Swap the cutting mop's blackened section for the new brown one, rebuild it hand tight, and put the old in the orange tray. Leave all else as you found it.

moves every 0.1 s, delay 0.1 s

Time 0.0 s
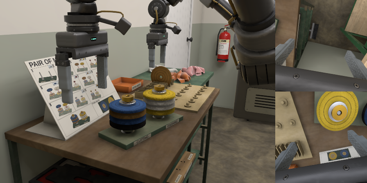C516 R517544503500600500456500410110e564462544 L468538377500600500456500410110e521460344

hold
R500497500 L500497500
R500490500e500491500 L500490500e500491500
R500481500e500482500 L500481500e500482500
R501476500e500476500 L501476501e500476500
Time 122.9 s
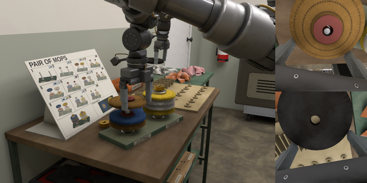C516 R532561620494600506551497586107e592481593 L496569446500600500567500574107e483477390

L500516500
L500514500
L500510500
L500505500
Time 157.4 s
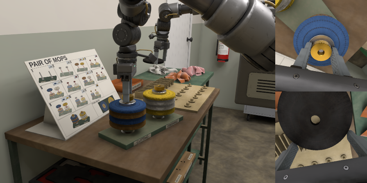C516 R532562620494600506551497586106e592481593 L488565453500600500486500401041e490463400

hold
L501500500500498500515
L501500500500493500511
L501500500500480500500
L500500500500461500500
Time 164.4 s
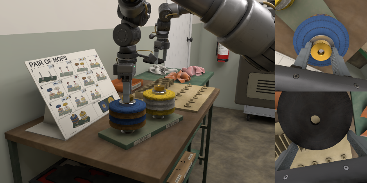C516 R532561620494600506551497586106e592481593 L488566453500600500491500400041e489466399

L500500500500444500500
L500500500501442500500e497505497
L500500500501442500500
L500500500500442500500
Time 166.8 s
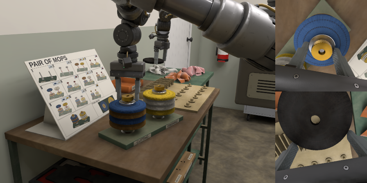C516 R532561620494600506551498586106e592481593 L488566453500600500401500512052e484475396

L500499499500442500500
L501500500500447500460e498504498
L501500500500469500460
L500500500500496500460
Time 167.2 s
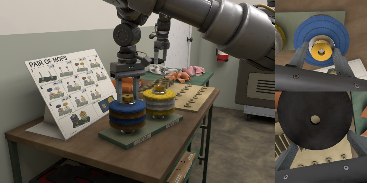C516 R532561620494600506551497586106e592481593 L488566453500600500421500439052e483477396

L501500500501526499460
L501500500500546499490
L501500500500556500490e502495501
L501500500500559500490
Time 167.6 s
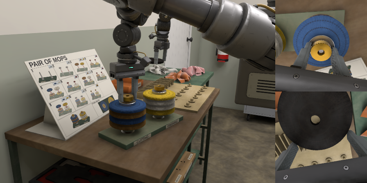C516 R532561620494600506551497586106e592481593 L488566453500600500410500457041e483477396

L501500500500558500500
L501500500500559500500e503494501
L501500500500558500500
L501500500500558500500
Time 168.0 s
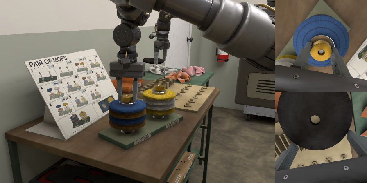C516 R532562620494600506551497586106e592481593 L488566453500600500406500534041e484475396

L501499500500559500500e503494502
L501499500500559500500
L501499500500558500500
L501499500500558500500e503494503
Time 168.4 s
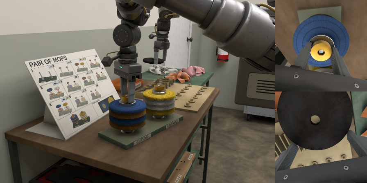C516 R532561620494600506551497586106e592481593 L488566453500600500459500591041e485472396

L501499500500559500500
L501499500499558500500
L501499500499559500500e503494503
L501499500500559500500
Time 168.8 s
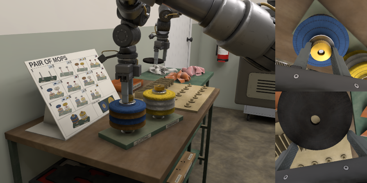C516 R532561620494600506551497586106e592481593 L488566453500600500536500593041e486471397

L501499500500559500500e505491504
L501499500500560500500
L501499500500560500500
L501499500500560500500
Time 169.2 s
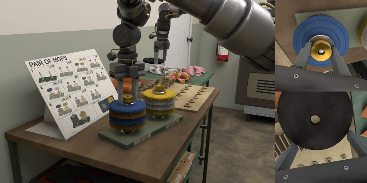C516 R532561620494600506551497586106e592481593 L488566453500600500591500541041e488468398

L501499500500559500500
L501499501500560500500e504493503
L501499500500560500500
L501499500500560500500e500501500
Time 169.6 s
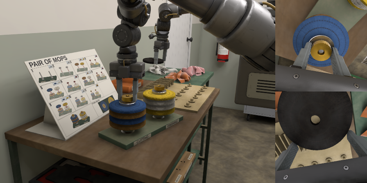C516 R532562620494600506551497586106e592481593 L488566453500600500593500463041e488466398

L500500500500560500500
L500500500500560500500
L500500500500560499500
L500500500500556499500
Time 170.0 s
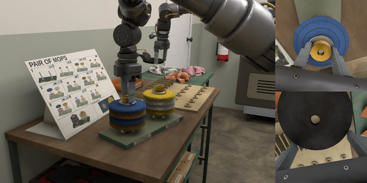C516 R532561620494600506551497586106e592481593 L488566453499600500538500408041e489466399

L500500500500538500500
hold
L500500500500505500500
L500500500500502500500
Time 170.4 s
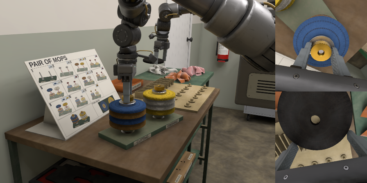C516 R532561620494600506551497586106e592481593 L488566453500600500487500401041e489465399

hold
L500500500500501500517
hold
hold
hold
